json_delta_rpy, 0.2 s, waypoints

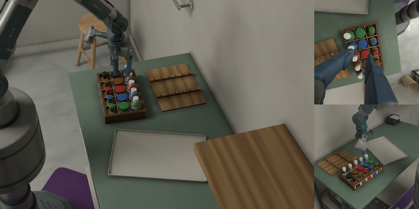R 536 -25 196, 0 -1 -100, -62 78 0, 35. Base. Camera -156 -1238 1432, 42 56 -72, 82 -57 4

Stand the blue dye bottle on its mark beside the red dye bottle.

{"done": true}
